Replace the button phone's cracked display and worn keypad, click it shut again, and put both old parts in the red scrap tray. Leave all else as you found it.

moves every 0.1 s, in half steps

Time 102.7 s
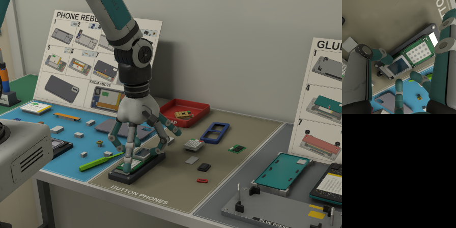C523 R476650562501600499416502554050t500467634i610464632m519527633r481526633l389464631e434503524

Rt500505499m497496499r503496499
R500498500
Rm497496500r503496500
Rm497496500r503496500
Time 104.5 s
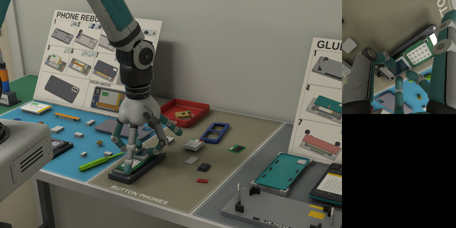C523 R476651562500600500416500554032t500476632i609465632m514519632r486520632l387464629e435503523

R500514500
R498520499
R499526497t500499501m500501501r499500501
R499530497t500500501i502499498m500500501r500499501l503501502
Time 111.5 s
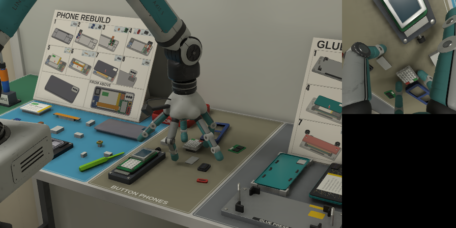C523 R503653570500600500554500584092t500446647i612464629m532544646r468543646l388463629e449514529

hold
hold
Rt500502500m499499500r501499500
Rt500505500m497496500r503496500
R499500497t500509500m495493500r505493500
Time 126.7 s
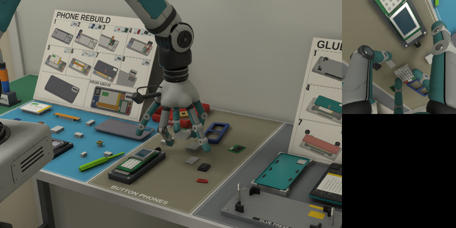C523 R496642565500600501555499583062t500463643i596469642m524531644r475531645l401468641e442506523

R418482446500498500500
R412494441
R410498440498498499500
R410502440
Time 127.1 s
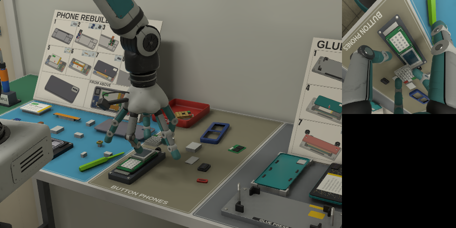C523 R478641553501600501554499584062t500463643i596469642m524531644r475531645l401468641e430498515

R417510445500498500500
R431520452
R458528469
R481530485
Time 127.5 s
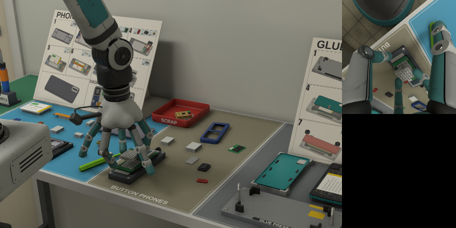C523 R466645545502600501553498585062t500463643i596469642m524531644r475531645l401468641e424495511

R493520495
hold
hold
hold
R503504499
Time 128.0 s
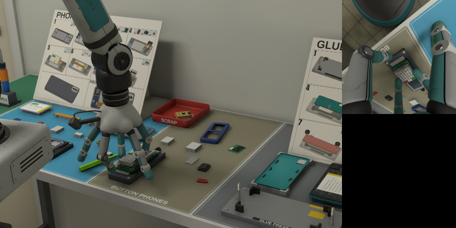C523 R465647544501600501553499585062t500463643i596469642m524531644r475531645l401468641e426496512

R503508499
R503508499
R501504498
R501502498
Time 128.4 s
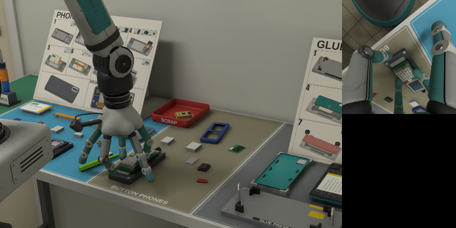C523 R465649544501600501553499585062t500463643i596469642m524531644r475531645l401468641e428497513

R499502497
hold
Rt500500499
hold
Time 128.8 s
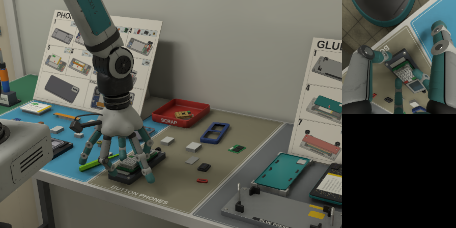C523 R465649544501600501553499585062t500463643i596469642m525531644r476531645l401468641e428497513

hold
Rt500499501i501500499m498500500r501501500l495498496
Rt500493502i508497495m501504501r498505501l494498495
Rt500487504i513496491m505509502r495509502l487496489
Rt500486503i512496491m506510502r494510502l488496491
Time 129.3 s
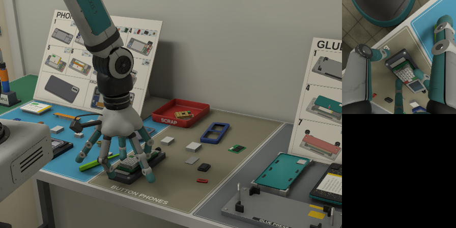C523 R465649544501600501553499585076t500454646i606466636m527536646r473537646l397467638e428497513

Rt500491502m505509501
Rm503504500
Ri504499497m501502500l495499496
Rl497499497
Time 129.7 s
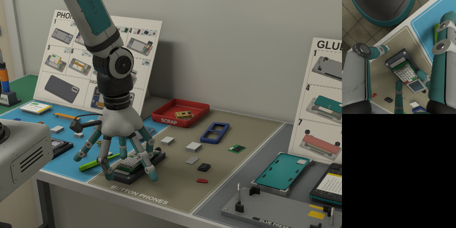C523 R465649544501600501553499585088t500448647i609465633m531542646r469542647l388464630e428497513

hold
Ri503499497l499499499
Rl497499497
Ri502499498
Rl498500498
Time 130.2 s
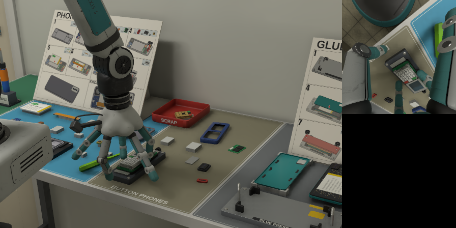C523 R465649544501600501553499585088t500448647i612464630m531542646r469542647l388464630e428497513

R500488500t500504500m498497500r503497500l499500499
R503468502t500507500m496494500r505494500
R515450513500490500500t500510497m494492498r506492496
R534444531500474500500t500511493m493491494r507491493
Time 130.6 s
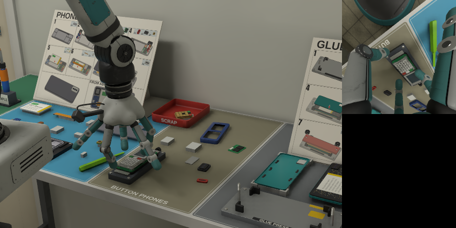C523 R468642546501600501549499587072t500456645i613463629m526536645r474535645l389464631e424495510

R554456552500458500500t500504497m498497499r503496497
R569478565500444500500t500504496m498497497r502497496
R575494571500438500500t500502500m499498499r501499499
R573498570500436500500t500505498i497501503m497495497r502496498l501500500
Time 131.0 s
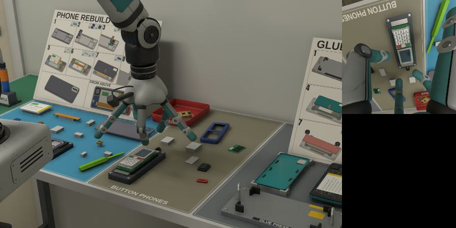C523 R482638561501600501509499600061t500462641i613463629m523532642r478531641l389464631e429498515

R569498565500434500500t500501499i500500499m499499498r500500499l498499498
R567498561500434500500t500501499i499500500m499499500r501499500l498499498
R566498560501434498500t500498499i501500499m500501499r499501499l496499496
R565498561501434498500l497499497
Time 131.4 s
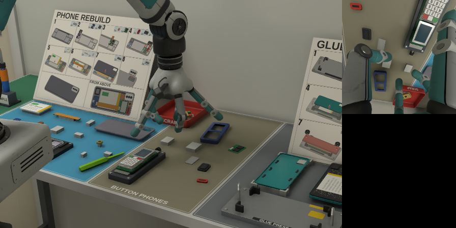C523 R497638575500600501461499592059t500463640i609465632m522530641r478530640l390464632e439505524

R565498561501434498500i502499498l497499497
R568498564500434500500i504499496
R571500566500434500500
R574502568501436498500l497499497
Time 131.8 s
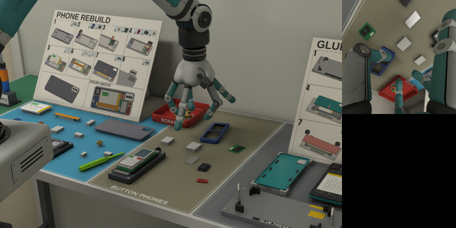C523 R510638587499600500426499567060t500462639i610464632m522531640r477531639l389464631e448515533

R568516564501446498500
R554538552501458498500
R535550534501472498500
R514544515
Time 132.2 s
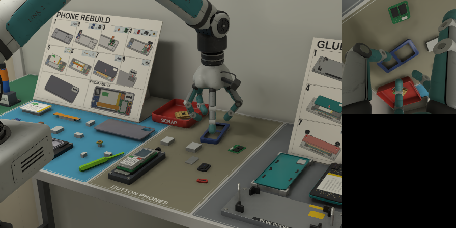C523 R522645599499600500408499539060t500462639i610465632m522531640r477531639l388464630e457530541

R503528502
hold
R498500499
hold
hold
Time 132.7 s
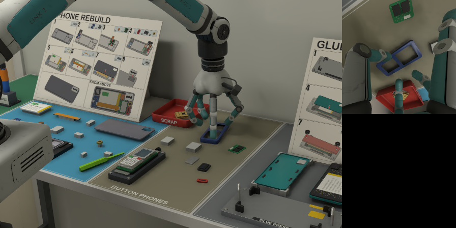C523 R522649599500600500408500538060t500462639i610465632m522531640r477531639l388464630e458532542

hold
R499512497
R499526497
R499530497
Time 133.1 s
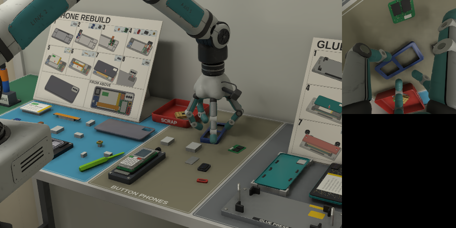C523 R522652599500600500408500539060t500462639i610465632m522531640r477531639l388464630e458533542

R501524498
R501518498
R498510499
hold
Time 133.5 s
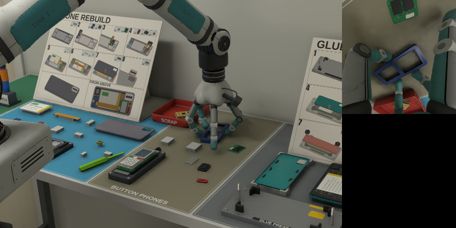C523 R523656599500600500408500539060t500462639i610465632m522531640r477531639l388464630e459536543

R498500499
Rt500502498i502499497m499499498r501498498l499500499
Rt500506494m497496494r504496494
Rt500509494m496493493r505493494
Rt500509496m494492495r506492496l498499498
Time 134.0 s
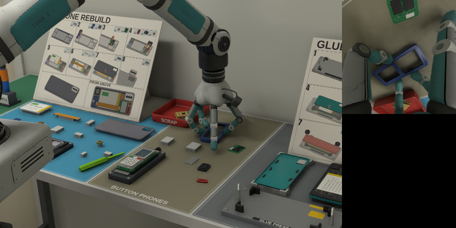C523 R523656599500600500408500539052t500466635i609465633m520528635r480528635l389464631e459536543

Rt500501502m500500501r500499501l498499498
Ri501500499m500499501r500498500l501500501
Rt500501501i498501502r500498500l505501504
Rt500504497i497501503m499497498r501497497l506502505
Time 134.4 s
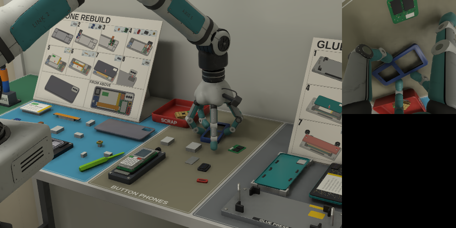C523 R523656599500600500408500539052t500465638i606466635m519528636r480527636l392465633e459536543

Ri497501503l506502505
Ri497501502l506502505
hold
hold
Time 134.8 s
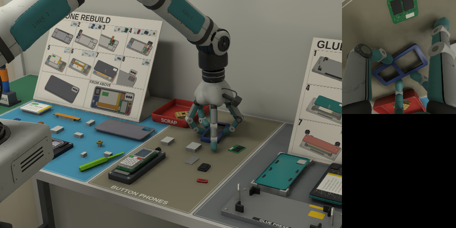C523 R523656599500600500408500539051t500466635i600468640m519527635r481527634l398467638e459536543

R498496499i501499499l501500500
R498492499
R498486499
R499482497
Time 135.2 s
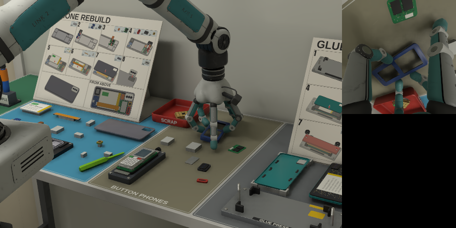C523 R522655599500600500408500539050t500467636i599468641m519527635r481527634l402468641e459535543

R499480497t500504497m499497498r501497498
R498482499
R498488499
R498494499
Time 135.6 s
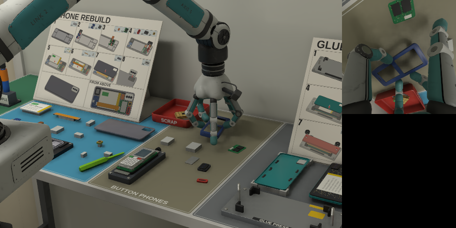C523 R522652599500600500408500539050t500466635i599468641m519527634r481527633l403468642e458533542

hold
hold
R498478499
R496458495
R481440485
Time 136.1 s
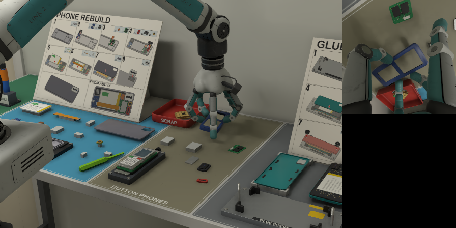C523 R522646598500600500408500539050t500466635i599468641m519527634r481527633l403468642e457531541

R466436472499502497500
R446450455499504497500m500497499r500497500
R430472442498506499500
R422488437497508498500
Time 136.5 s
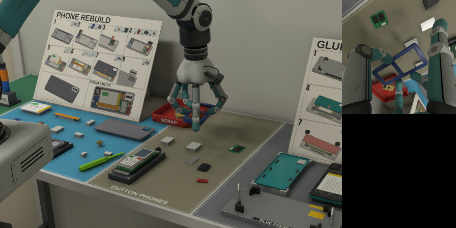C523 R510638588502600500409502542050t500466635i599468641m519527634r481527634l403468642e448517534

R421496436498508496500
R421500436498508496500
R422500434497508498500
R422498434497508498500
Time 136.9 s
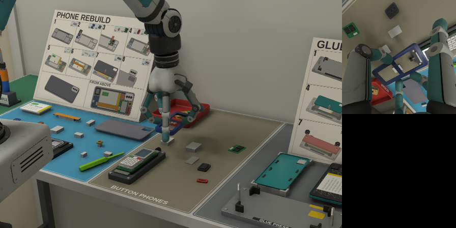C523 R493638574505600498412505547050t500466635i599468641m519527634r481526634l403468642e438505526

R421498436497508498500
R421502436497508498500
R425510436497508498500
R439526448498506499500
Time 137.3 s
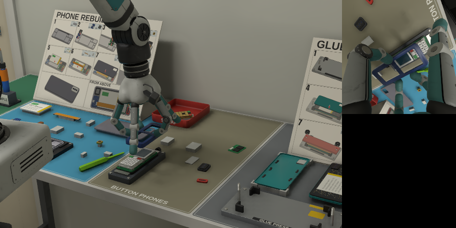C523 R478639562507600496415508552050t500466635i599468641m519527634r481526634l403468642e428498518

R456540462498504499500
R476542479
R491534492m501497500r499497499
R498520496
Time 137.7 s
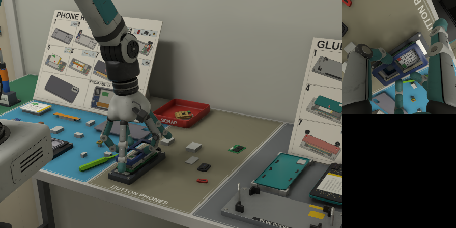C523 R472648557508600495416509553050t500466635i599468641m519527635r481526634l403468642e429499520

hold
hold
hold
R500500500
R498502499
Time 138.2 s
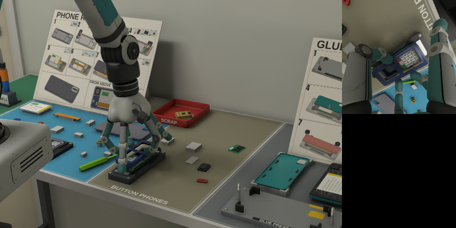C523 R472648557508600495416509553051t500466635i599468641m520527635r481526634l403468642e429500521

R498504499
R499506497
R501506498
R501504498
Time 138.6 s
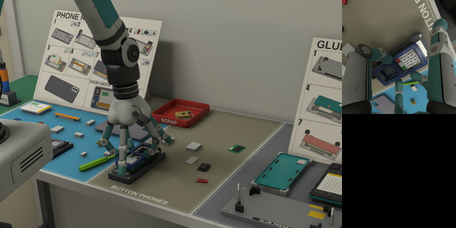C523 R472650557507600495416509553051t500466635i599468641m520527635r481526634l403468642e430500521

R500504500
R498506499
hold
R499502497
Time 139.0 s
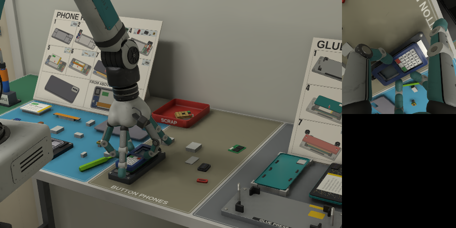C523 R472651557508600495416509553051t500466635i599468641m520527635r481526634l403468642e431501522

R499502497
Rm500498499r500497499
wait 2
Rt500502499i502500499m500499499r500498499l497499498
Rt500499500i501500500m500500501r500499500l499500500
Rt500499501r500501501
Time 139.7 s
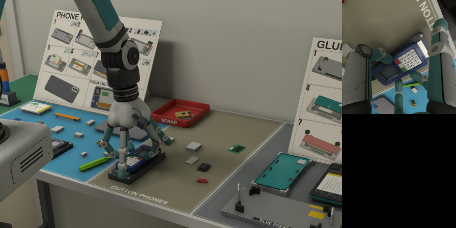C523 R472651557508600495416509553051t500466635i599468641m520526635r480526634l403468642e431501522

Rm501501502r499501502
Rt500498502m501501502r499502502
Rt500498503m501502503r498502503
Rt500496504i503499498m502502503r498503504l499499499
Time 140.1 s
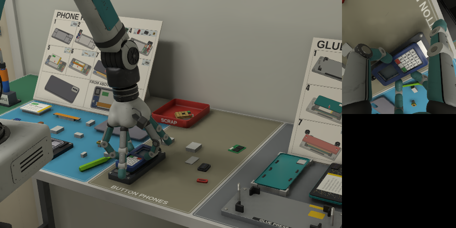C523 R472651557508600495416509553054t500464637i598468641m521528637r479528636l402468641e431501522

hold
Rt500498501l499500500
Rt500500499i505498496m500501500l495499496
R501496498t500501499i506498495l491497493
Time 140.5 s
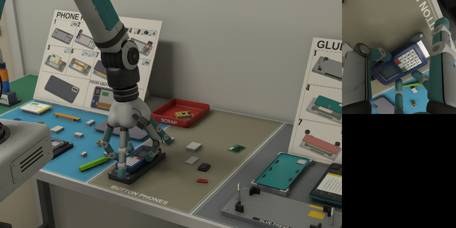C523 R472651557508600495416509553060t500462639i601467639m522529639r477530640l400467640e431501522

R501490498t500500501i505498496m500501500l494498495
R503488502504502505500t500500501i510497492l488496490
R512492508508502513500m500501500l491497492
R515496510510500514500i507498494
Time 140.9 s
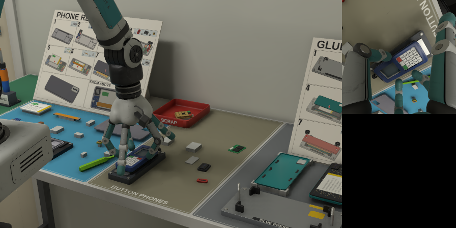C523 R473649558503600498416504554060t500462640i608465634m522530639r477530640l393465634e432501521

Rl494498494
Ri503499497l495499495
Ri503499497
Rt500504496m498497496r502497496
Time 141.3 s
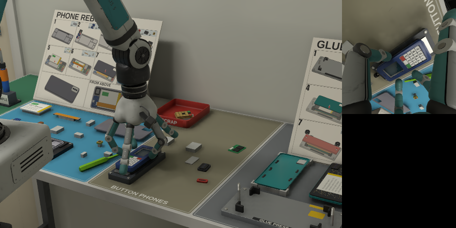C523 R474649559500600500416500554060t500462640i610464632m522531639r477530640l392465633e433501521

Rt500508493m496494493r504495493
Rt500510494m494492494r506492494
Rt500505499m500500501r500500501
Rt500499502i501500499m500500501r501500501l497499497
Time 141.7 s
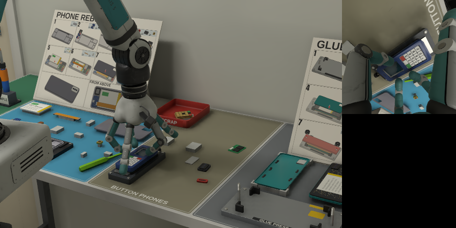C523 R474649559500600500416500554044t500471634i610464632m518524634r482524634l392465633e433501521

Rt500495502i502499498m498497499r501500499l496498496
Rt500499498m499498497
Rt500502497i503499497r501498498
Rt500504498m498498499r502497499
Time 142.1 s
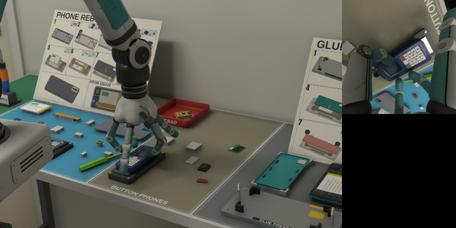C523 R474649559500600500416500554044t500469633i611464631m517523633r483525633l391464632e433501521

Rt500503499r502497499
hold
Rt500502500
Rt500502499
Rt500504498i501500499m499498498r502498498l499500499
Rt500501500i503499497m500499500r500499500l496499496
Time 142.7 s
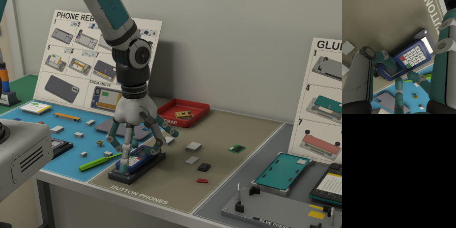C523 R474649559500600500416500554037t500474632i610464632m515521632r485521632l391464632e433501521

Rl496499496
Rl496499496
R499502497l497499498
R499506497
R501510498l497499497
